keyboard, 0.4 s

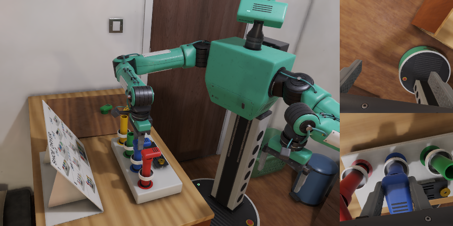R -55 649 887, 0 100 2, -41 -2 91, 40. L 394 554 645, 0 100 0, -70 0 71, 110. Base. Camera 833, 5 49 87, 99 -11 0

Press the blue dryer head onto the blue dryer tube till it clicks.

R> f14 x10
